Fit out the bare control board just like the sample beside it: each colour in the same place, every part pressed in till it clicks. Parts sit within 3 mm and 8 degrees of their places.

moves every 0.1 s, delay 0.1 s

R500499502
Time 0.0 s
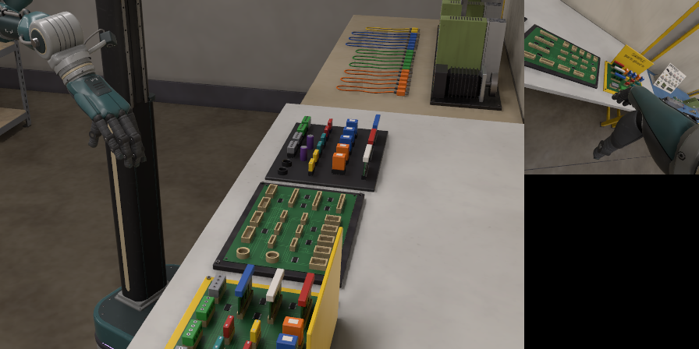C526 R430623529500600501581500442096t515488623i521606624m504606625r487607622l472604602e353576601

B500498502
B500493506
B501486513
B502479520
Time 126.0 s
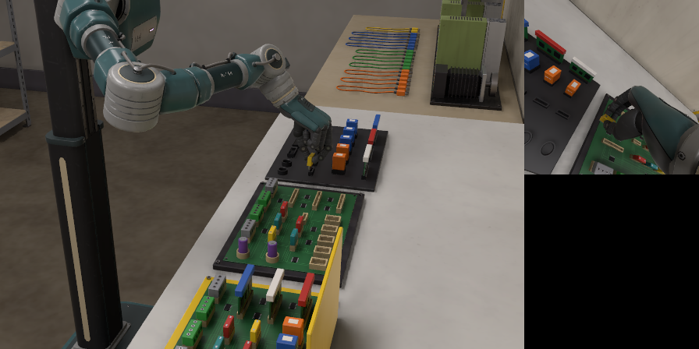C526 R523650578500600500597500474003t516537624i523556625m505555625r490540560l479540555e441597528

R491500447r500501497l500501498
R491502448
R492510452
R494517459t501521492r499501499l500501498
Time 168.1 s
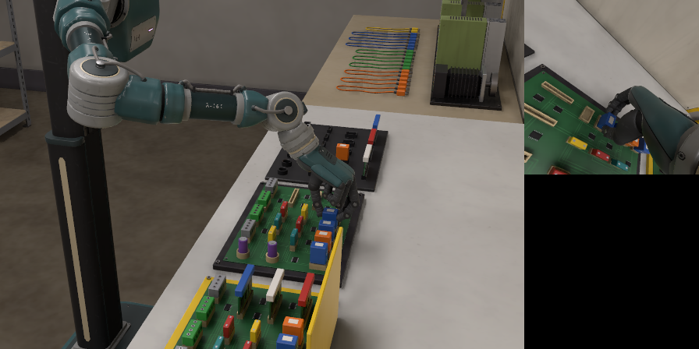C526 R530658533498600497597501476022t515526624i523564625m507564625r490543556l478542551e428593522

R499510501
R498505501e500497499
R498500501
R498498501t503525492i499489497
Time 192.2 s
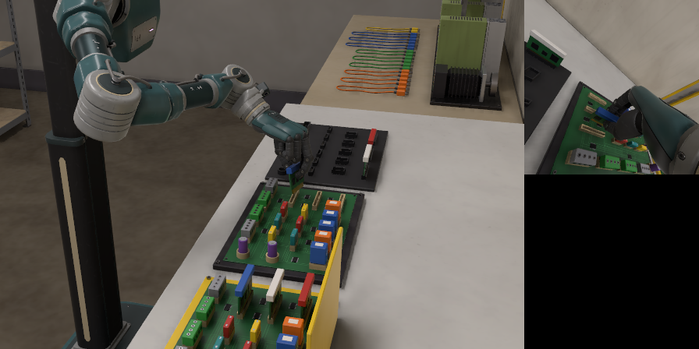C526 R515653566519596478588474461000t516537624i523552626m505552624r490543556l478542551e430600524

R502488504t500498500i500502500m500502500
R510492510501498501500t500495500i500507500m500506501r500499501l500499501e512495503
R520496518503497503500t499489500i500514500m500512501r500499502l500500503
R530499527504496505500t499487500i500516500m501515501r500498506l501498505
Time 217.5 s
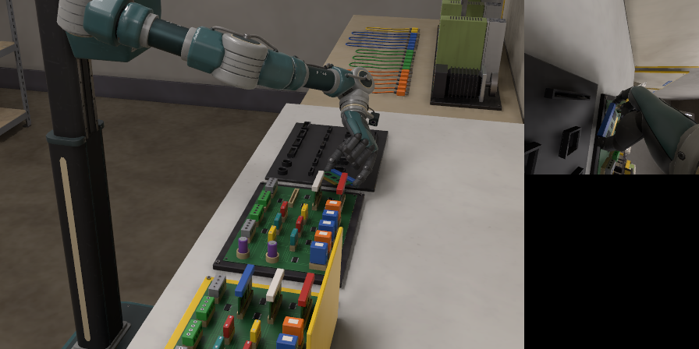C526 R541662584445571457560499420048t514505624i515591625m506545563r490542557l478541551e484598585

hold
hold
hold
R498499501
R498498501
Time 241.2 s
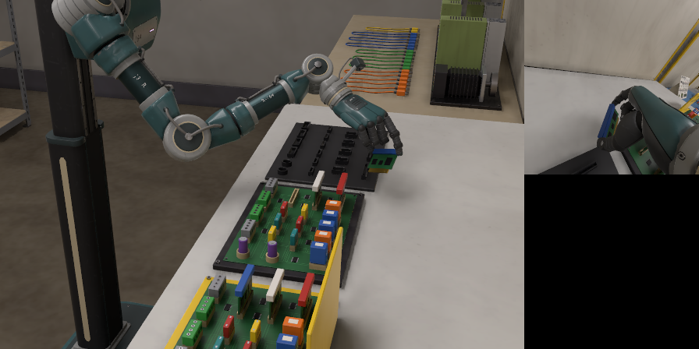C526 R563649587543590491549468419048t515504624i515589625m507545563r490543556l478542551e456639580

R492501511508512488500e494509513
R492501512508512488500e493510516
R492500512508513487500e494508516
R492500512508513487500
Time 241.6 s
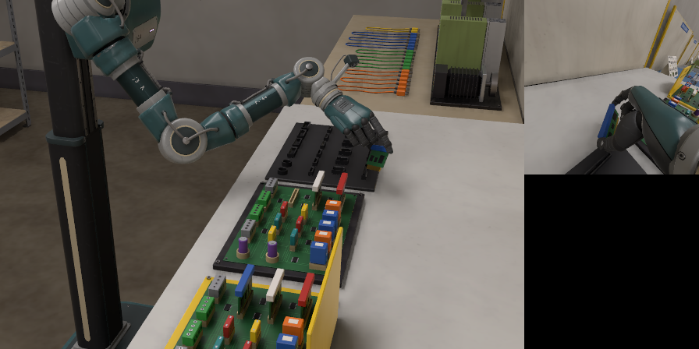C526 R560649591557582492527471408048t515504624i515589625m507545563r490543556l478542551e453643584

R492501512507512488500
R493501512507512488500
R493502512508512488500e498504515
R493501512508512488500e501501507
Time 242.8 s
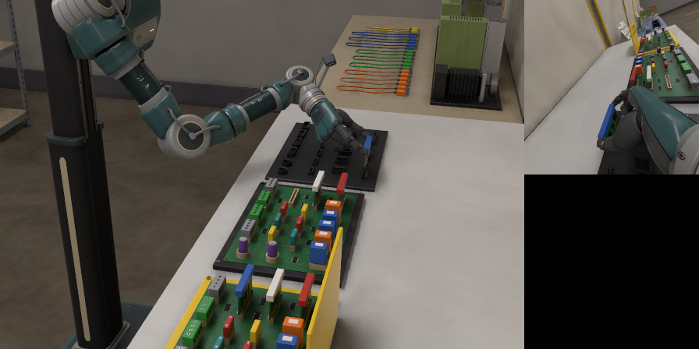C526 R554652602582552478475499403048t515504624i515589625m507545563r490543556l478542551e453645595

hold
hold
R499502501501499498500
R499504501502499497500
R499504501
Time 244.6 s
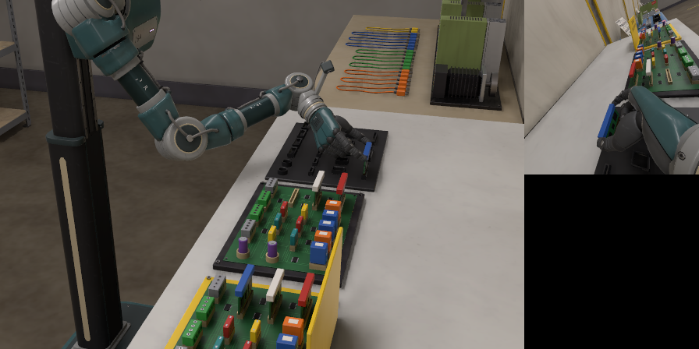C526 R554656603584551480476502403048t515504624i515589625m507545563r490543556l478542551e451646595

R499502501
R499503501
R500503501
R500502501500500499500
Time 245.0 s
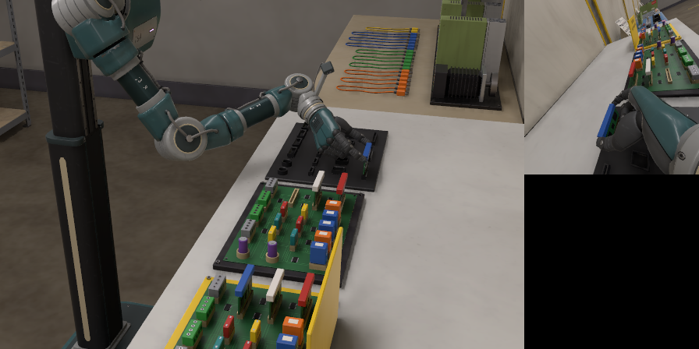C526 R554657602584551480476502403048t516504625i515590625m507545563r490543556l478542551e451646595

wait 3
Rt500508500i500492500
Rt501500500i500499500
Rt500499500i500501500
R499499501t500498500i500501500
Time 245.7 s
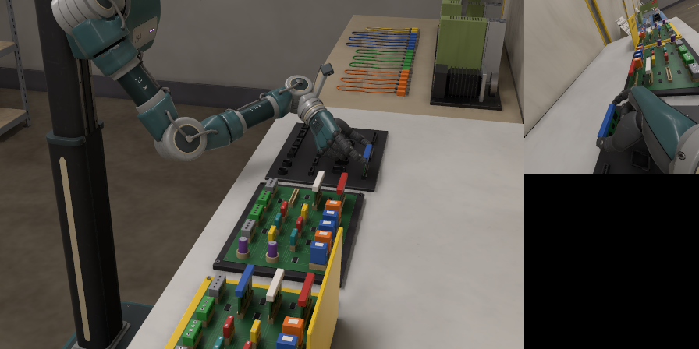C526 R554657602584550480476502403050t516503624i515591625m507545563r490543556l478542551e451646595

Rt500498500i500502500
Rt500497500i500502500
Rt500494500i500507500m500499504r500498504l500499503
Ri500506500m500498507r500499503
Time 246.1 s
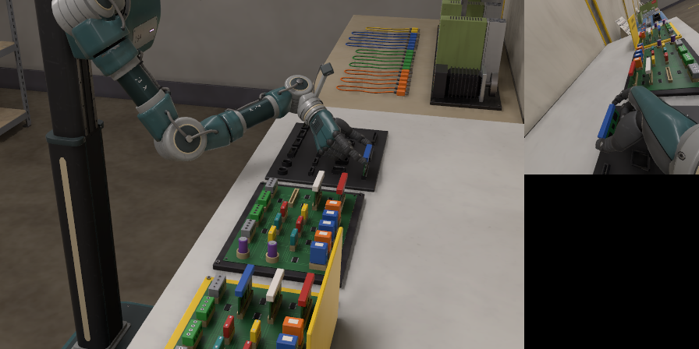C526 R554657603584550480476502403054t516500624i515593625m507545563r490543556l478542551e451646595

Rt499497500m500499508r500498507l501498506
Rm500500506r500500504l500499504
R499498501i500499500m500501504r500500504l500500503
R499496501m500500503r500500502l500500502
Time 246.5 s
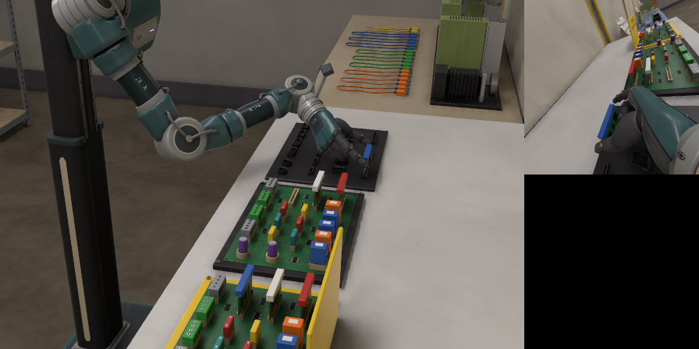C526 R554657602584550480476502403060t515496624i515599625m507543572r490541562l478540557e451646595

R499492501r500500502
R499486501
R499483501r500499501l501500501
R500481501r500499501
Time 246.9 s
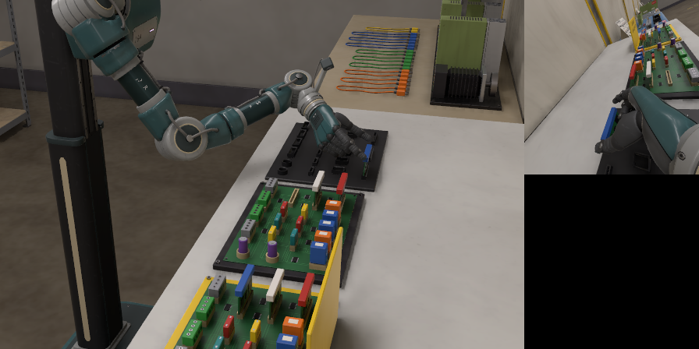C526 R554653603584550480476502403060t515496624i515598625m507543574r490541565l478540558e451646595

R500485501e506495498
Rr500500501l500500501
Rr500500501
hold
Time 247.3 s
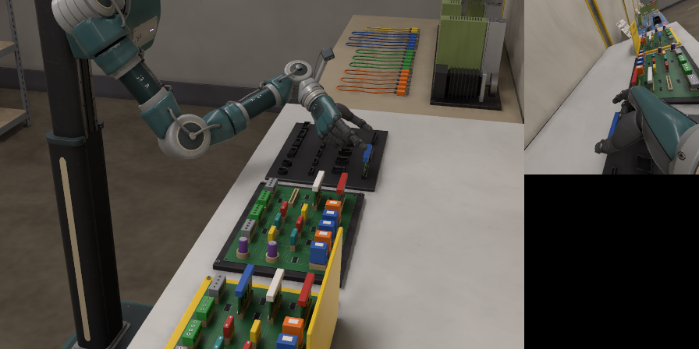C526 R554648603584550480476502403060t515496624i515598625m507543574r490540566l479540559e453644594

hold
R499499501t500499500i500501500m500500501
Rt500498500i502503500m499501512
Rt500495500i505505500m498514535
Rt500494499i507506499m499537546
Rt500495499i507504499m501558537
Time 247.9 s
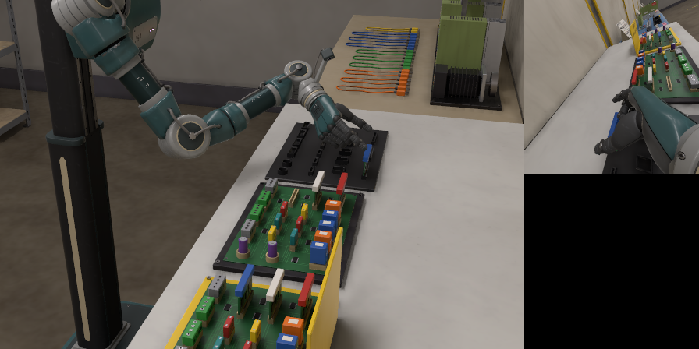C526 R554648603584550480476502403065t515493624i517601625m506544589r490540566l478539560e453645594

Rm502549516
Rm501528502
Rm500511499
Rm500504500
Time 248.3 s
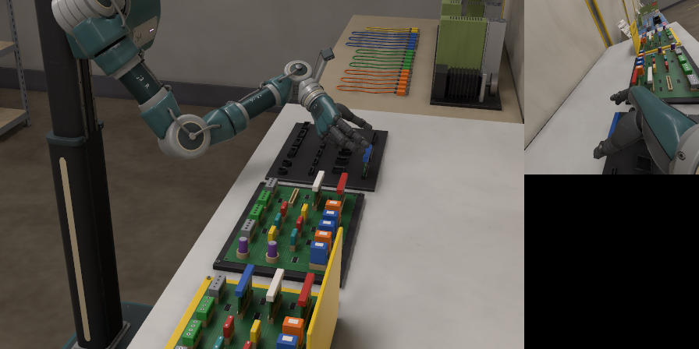C526 R554648603584550480476502403096t515488623i524601626m506600626r490540566l478539560e453645594

hold
hold
R499499501499498501500t500510501i500498500m500494500
R499499501498496503500t500515501i500492500m500488500
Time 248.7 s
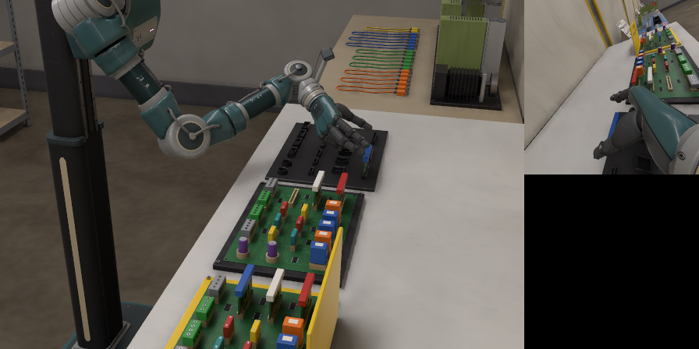C526 R554648603584550480476502403096t515488623i524601626m506606625r490540566l478539560e453645594

R500499500497492506500t500515501i500492499m500488500
R500499499495489508500t500512500m500488500
R500498499494487509500t500513500i500494499m500488500
R501498500494486509500t500514500i500489500m500488500
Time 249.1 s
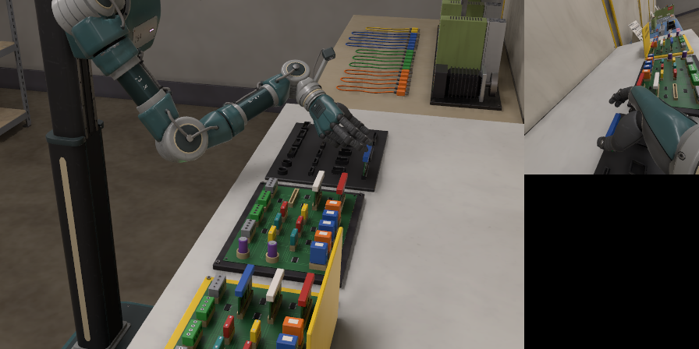C526 R554648602581557488489494401070t515506624i524591625m506591625r490540566l478539560e452645590

R501498500494486510500t500512500i500488500m500488500
R501498500494486510500t500510500i500489500m500488500e501494480
R501498500494486510500t500502500i500489500m500489500
R501498500494485510500t500502500i500495500m500495500
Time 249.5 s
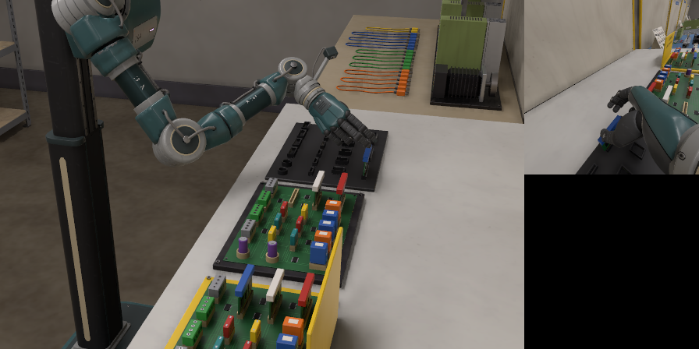C526 R555648602573568499511486402041t515521624i524578625m506576625r490540566l478539560e452643583

R501498500494485510500t500502500i500495500m500497500
R501498500494486509500t500504499i500499499m500498499r500500499
R501499500494486509500t500501500i500498500m500499500r500499500
R501498501494486510500t500502500i500498500m500498500r500500499
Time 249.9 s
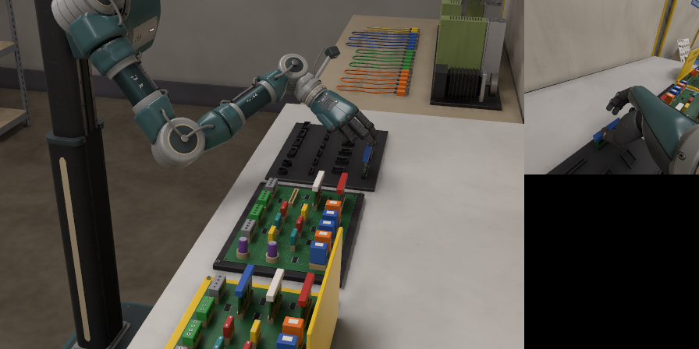C526 R555648602562578507535480408033t515523624i524572625m506571625r490540566l478539560e452640575

R501498500494486510500t501506499i500496500m500496499r500500498l501500498
R502498501494486510500t500499500i500499500m500501500r500501500l500499500e506488485
R502498500494486510500t500498500i500501500m500502500r500500501
R501498501494486510500l500500501
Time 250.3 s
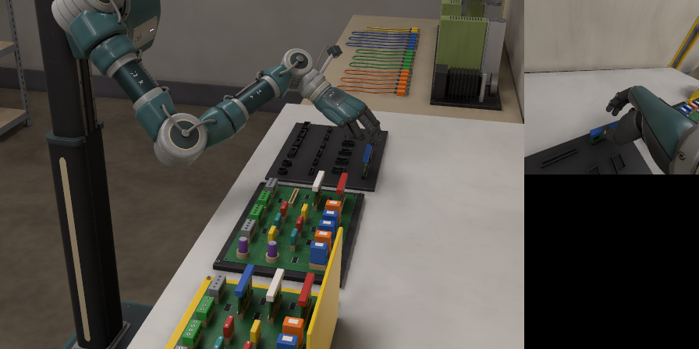C526 R556648602547588511556480420029t515525624i524569625m506569625r490540565l479539559e454636569

R501499501494486509500
R502498501494486509500
R502499501494486510500
R502499501494486510500
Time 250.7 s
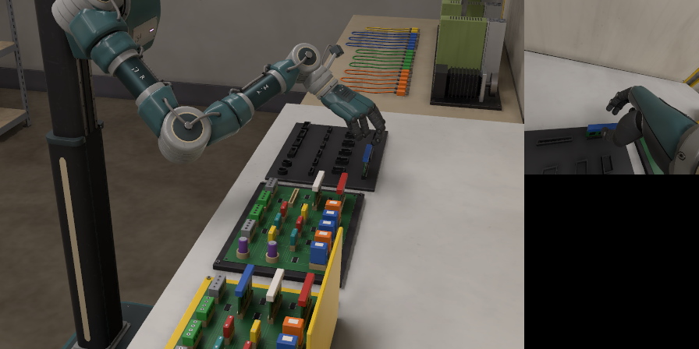C526 R556648602531594511574483436033t515523624i524571625m506571625r490540566l479539560e457631565

R501499501494486510500
R501498502494485510500e510484493
R502498502494485509500
R502499501494486509500
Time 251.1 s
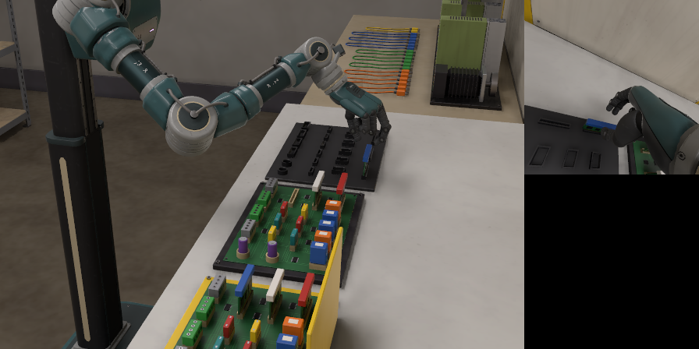C526 R556648602515599507589490455033t515523624i524571625m506571625r490540566l479539560e461625562

R501501501494488509500
R501502502495489508500
R500504502497493505500
R500506502499496502500
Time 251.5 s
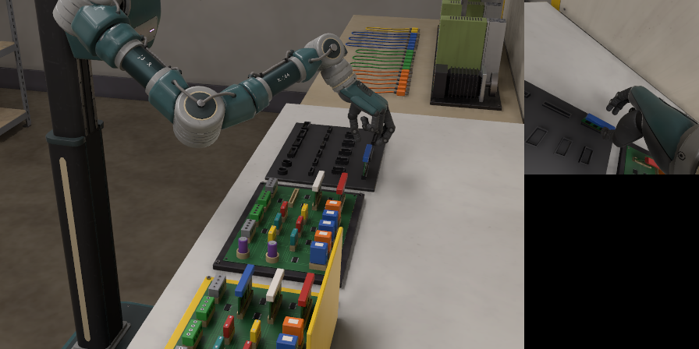C526 R557649602501600501596499472033t515523624i524571625m506571625r490540566l479539560e465620562

R499505502
R499502501
hold
hold
R499506502t500503500i500498500m500498500
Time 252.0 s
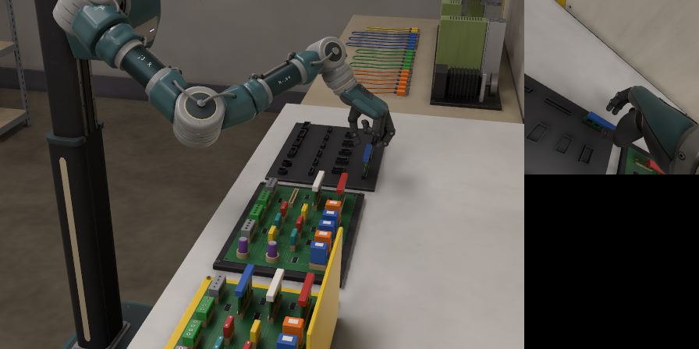C526 R557651602500600500597500474033t515523624i524571625m506571625r490540566l479539560e465620562

R499512502t500505500i500495500m500496500
R499514502m500496500
R499511501499500501500t500504500i500495500m500496500
Rt500503500i500495500m500496500
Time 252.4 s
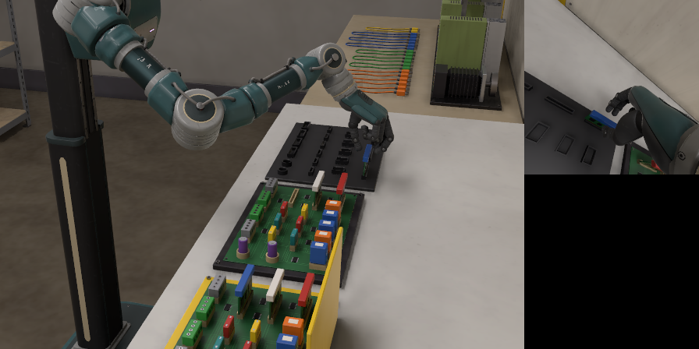C526 R557654602500600500596500474027t515526624i524568625m506568625r490540566l479539560e464622563

R499501501t500503500i500495500m500496500
Rt500503500i500495500m500496500
Rt500503500i500495500m500496500
Rt500504500i500495500m500496500
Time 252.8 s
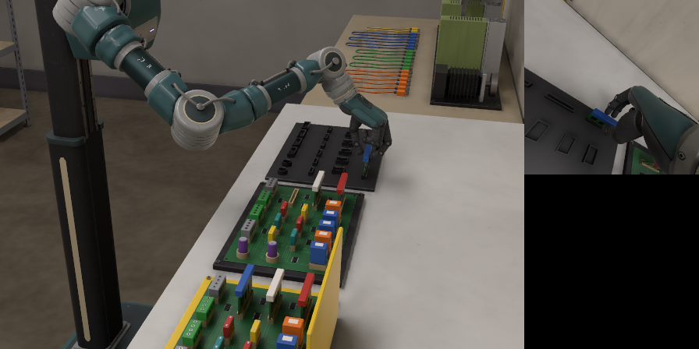C526 R557656602499600500596500474017t515530624i524561625m506563625r490540566l479539560e464622563

R499498502t500504500i500495500m500496500
R499493502t500504500i500495500m500495500
R499486501t500499500i500500499m500495500
R499475500m500495500
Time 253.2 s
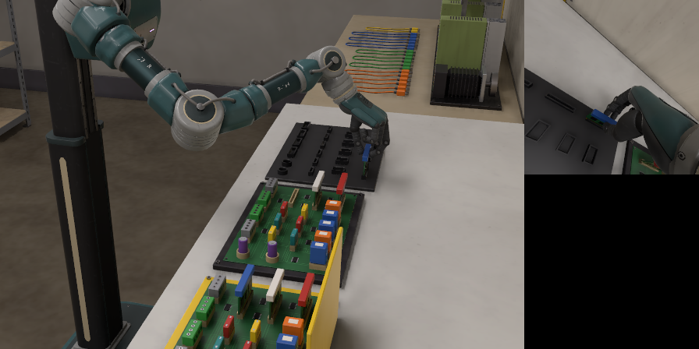C526 R556655602499600500596500474010t515533625i524557626m506558625r490540566l479539560e464622563

R497465499t501510497i499494498m500497498r500500499l500500499e507485494
R490462494t502521493i498489497m500495496r500500497l500500497e502485487
R482466487t502527490i497487496m499493495l501500497e494489481
R472477478500500500500i497487495m499491495r500500497
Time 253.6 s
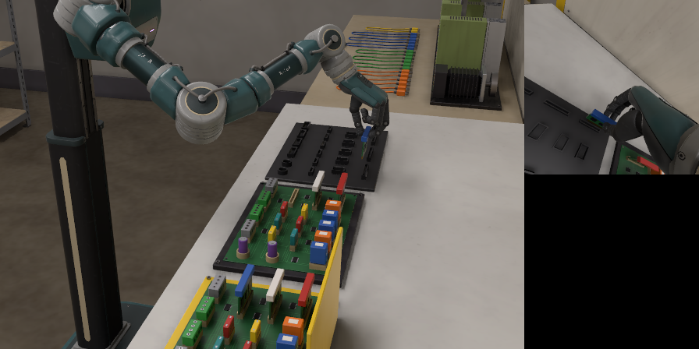C526 R555642601500600500596500474007t515533624i524556625m506556625r490540565l478539559e466617560

R464488471t503523491m499490495r500500497l501501498
R459496468l501500498
R458499468r500500497l500500498
R459502468r500500497l500500498
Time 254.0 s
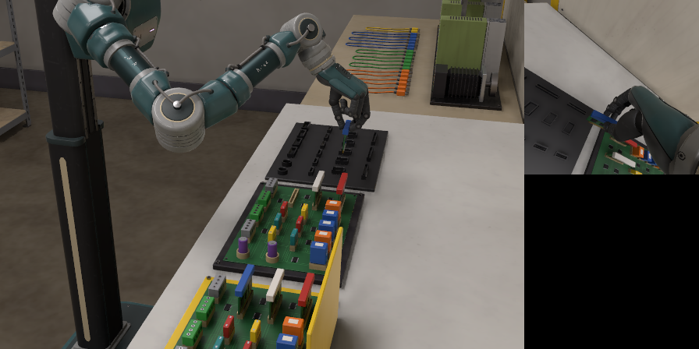C526 R541636588500600500596500474006t514535624i524555626m506557625r490540561l479540555e455617547

R459505468
R461511469t504523491r500501497l500501498e452495470
R464519471500499500500
R471526477
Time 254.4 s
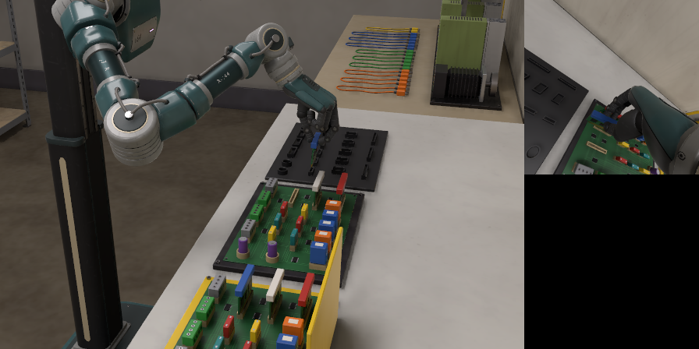C526 R523638574500600500596500474006t514535624i524555626m506557625r490540558l479540553e435617534

R479528485i497486494r500501499l500501499
R489522493
R496514499
R499507501r499501499
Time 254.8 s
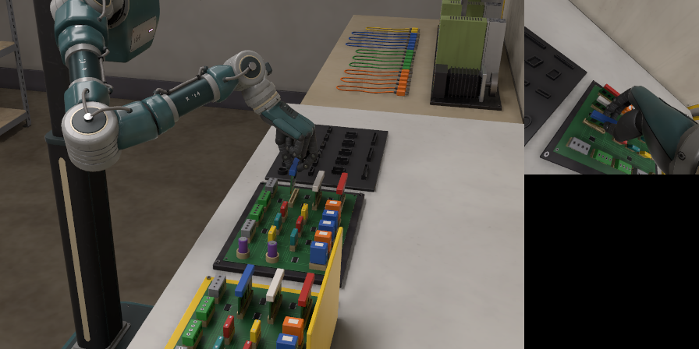C526 R514649566500600500597500475006t515534624i525555625m506557625r490542557l478541552e421616529

hold
hold
hold
R499499501501503498500
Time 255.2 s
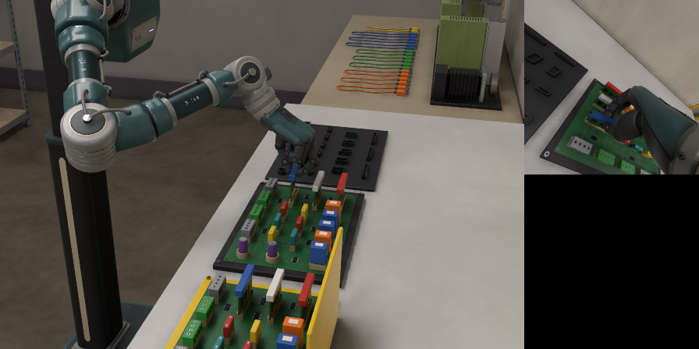C526 R514651566500600500597500474006t515534624i525555625m506557625r490542556l478542551e420617529

R499499500503505496500
R498499500503505495500
R498500499503505495500
R499501500
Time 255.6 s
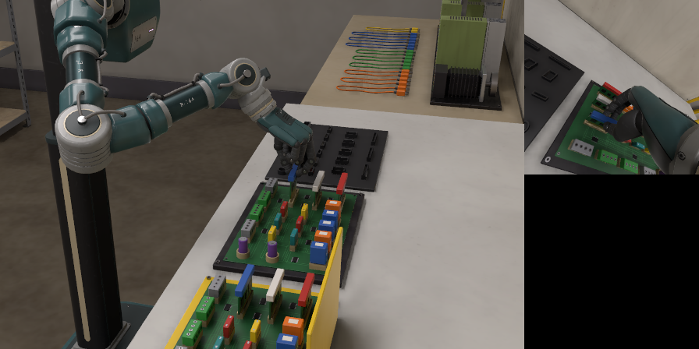C526 R514651566506600504595495468006t515534624i525555625m506557625r490542556l478542551e418617529

R500503501t505523491i495486494r500501500l500500499
R500504502
R499503502
R499502502
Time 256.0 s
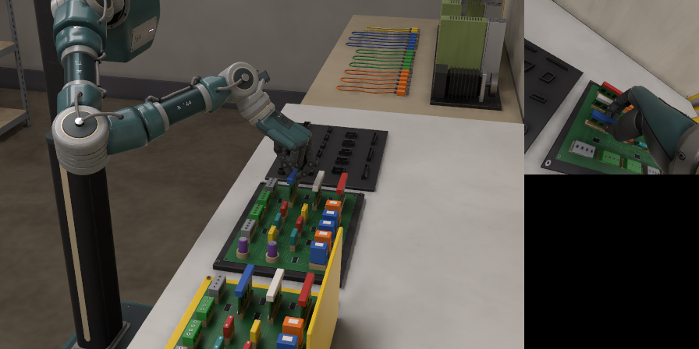C526 R514652566508600505594494467006t515534624i523555626m506556625r490543556l478542551e416618529

R499503501m500491496
hold
R499503501
hold
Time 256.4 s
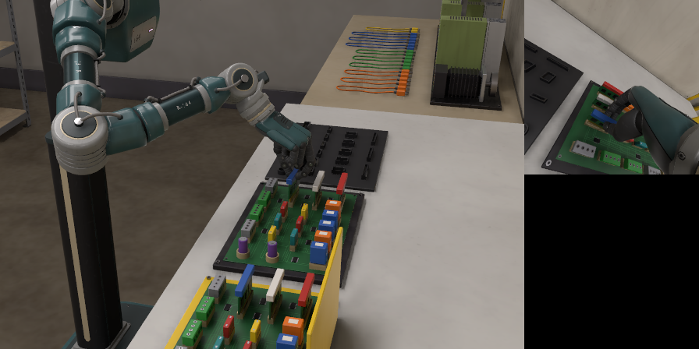C526 R514652566508600505594494467006t515534624i522556626m507556625r490543556l478542551e416618529

hold
R499501501
R499500501
R499499501500498500500
R499499501499495499500
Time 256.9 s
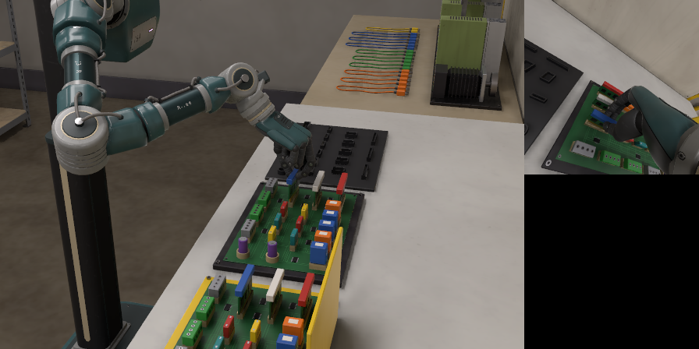C526 R514652566508600505594494467006t515534624i522556626m507556625r490543556l478542551e416618529

R499500501499494499500
R499500502499495500500
R499500501
R499501501500499500500
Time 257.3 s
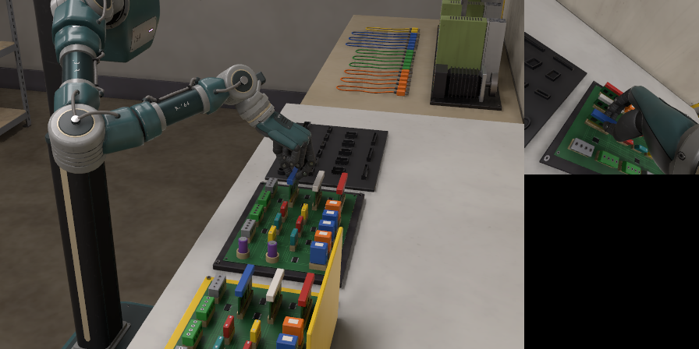C526 R514652566508600504596494474006t516534624i522556626m507556625r490543556l478542551e415617528

hold
R499502501
hold
hold
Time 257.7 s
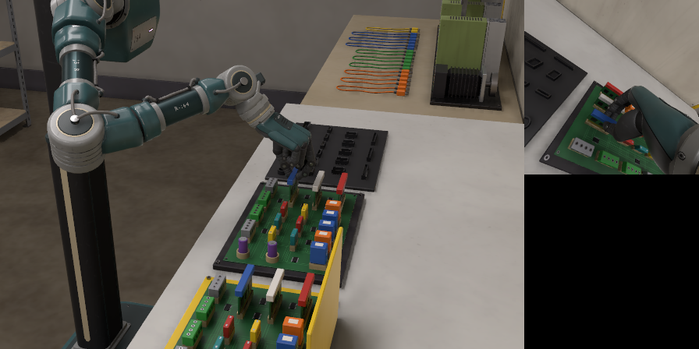C526 R514653566508600505596493475006t516534624i522556626m507556625r490543556l478542551e415617528

Rt503523491m499492496
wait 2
R499502501500499500500
R499504501
R499507501500499500500
R499510501
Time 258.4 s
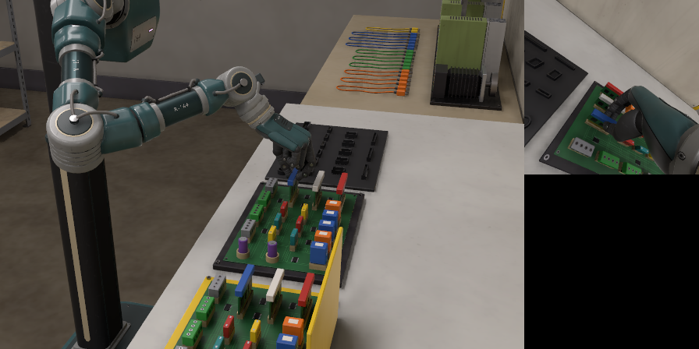C526 R514653566508600505597493475006t516534624i522556626m507556625r490543556l478542551e414617528

R499513501
R499515501t502522492
R498514501
R498510501t502523491i499487495m499491496
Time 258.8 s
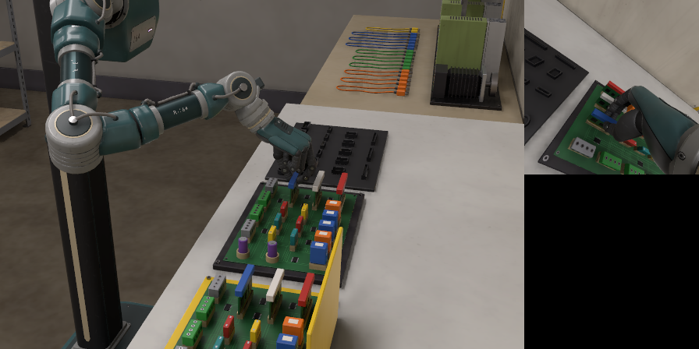C526 R514655566509599505597492476006t515535624i522556626m507556624r490543556l478542551e414617528

R498505501
R499501501
R499499502
R499497502
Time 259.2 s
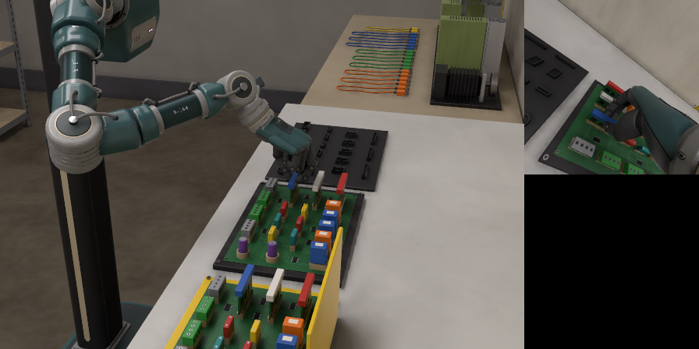C526 R514655566508600505597493476006t516535624i525556626m507556625r490543556l478542551e414617528

hold
hold
Rt501518494i497490496m499493496
Rt500506498i499496499m500497499
R499494502t500499500i500501500m500501500
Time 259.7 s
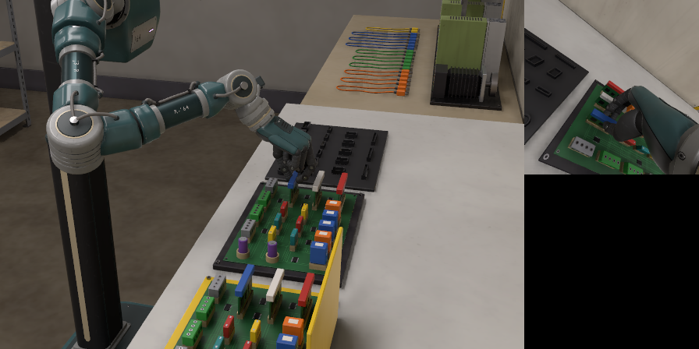C526 R514655566508600505597494476006t516535624i525556626m507556625r490543556l478542551e414617528

R499488502t500499500i500501500
R500482501t500499500i500502500m500502500
R501483500t500498500i500503500m500503500
R509489499499500501500t500492500i500510500m500509500r500500503l500499501
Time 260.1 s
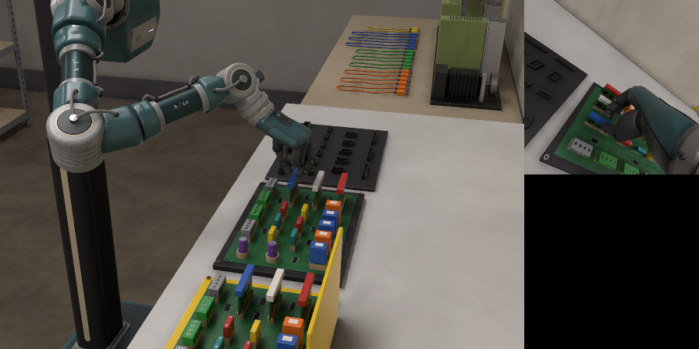C526 R514650566508600505597493476009t516533624i525557626m507557625r490543556l478542551e415616527

R518495497499500502500t500489500i499513499m500512500r500497506l501498505
R531499494498501503500t500492500r500499504l501499504
R540500491497501504500r500498506l501499506e538502512
R541499491497501504500i500501500r500499505
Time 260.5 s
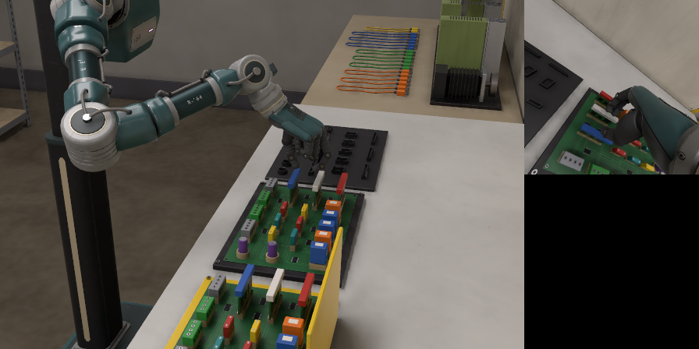C526 R521647564505600503597496475031t515523624i524569625m507569625r490541561l478540554e423617530

R535499492498501503500r500498503l500499504
R522501496498501502500r500500502l500500502
R511502499
R503502500
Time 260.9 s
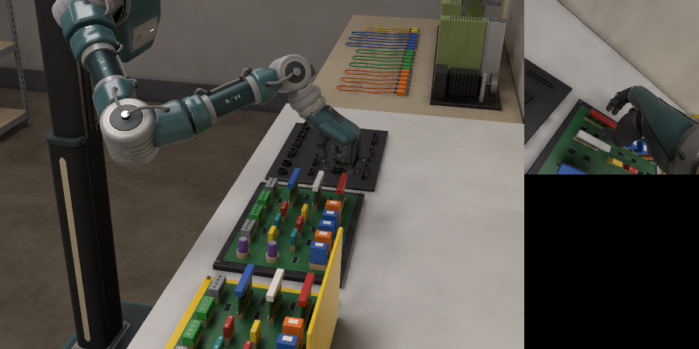C526 R536648560500600501597500475033t515522624i524571625m507571625r490540565l478539559e437617535

hold
hold
hold
R500507502t500503500i500498500m500497500
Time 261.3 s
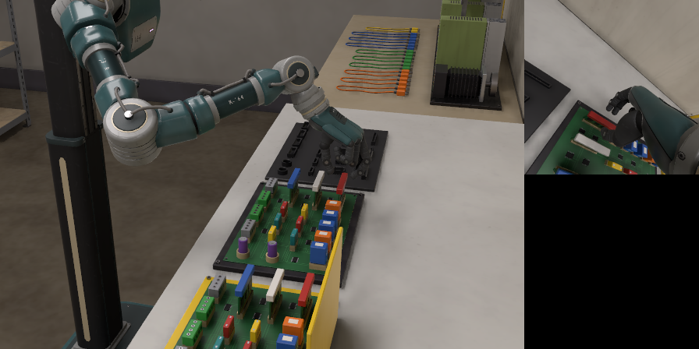C526 R537648560500600500597500474033t515522624i524571625m507571625r490540566l478539559e438617535

R500513502t500505500i500495500m500495500
R500514501
R499510501t499504500i500495500m500495500
R499505501t499504500i500495500m500495500
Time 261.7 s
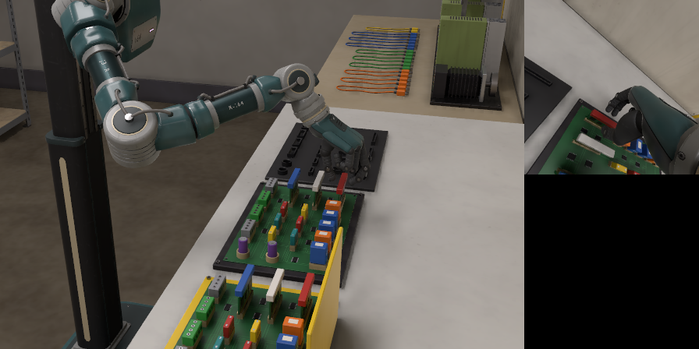C526 R538653560500600500597500474025t516526624i524567625m507566625r490540566l478539559e437618536

Rt500504500i500495500m500495500
Rt500504500i500495500m500495500
R499500502t500504500i500495500m500495500
Rt500504500i500495500m500495500
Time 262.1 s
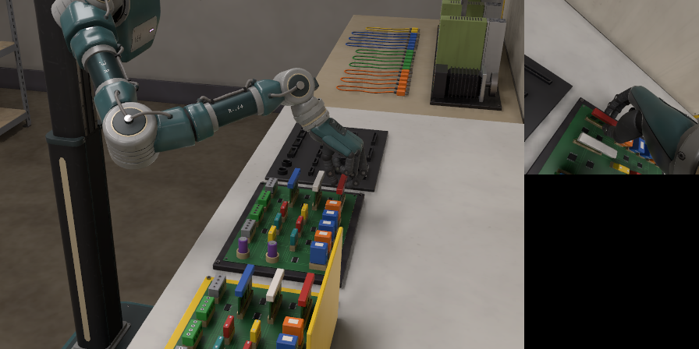C526 R538654560500600500597500474015t515531624i524561625m507561625r490540566l478539559e437619536

Rt500504500i500495500m500497500
Rt500501500i500499500m500499500
Rt501510497i499496498m499496498r500500499l501500499
Rt502518493i498492496m499492495r500500497l501500497
